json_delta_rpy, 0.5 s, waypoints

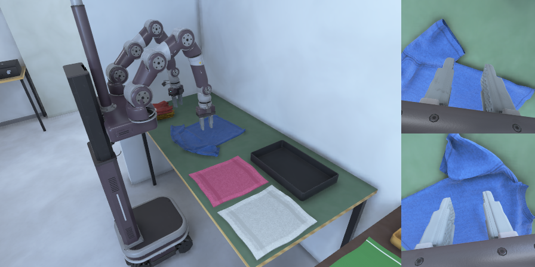R 400 -176 935, 0 -1 -100, -99 14 0, 40. L 400 192 937, 2 0 -100, 94 34 2, 38. Base. Camera -191 -1239 1629, 39 76 -52, 86 -50 -7

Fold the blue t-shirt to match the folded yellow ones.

{"right": {"position": {"x": -13.4, "y": 81.6, "z": -10.0}, "rotation": {"roll": 0.4, "pitch": -0.1, "yaw": -9.3}}, "left": {"position": {"x": 29.9, "y": 9.5, "z": -9.9}, "rotation": {"roll": -0.4, "pitch": -1.4, "yaw": 32.2}}, "base": {"forward": -0.1, "left": 0.0, "turn_left": 0.0}}
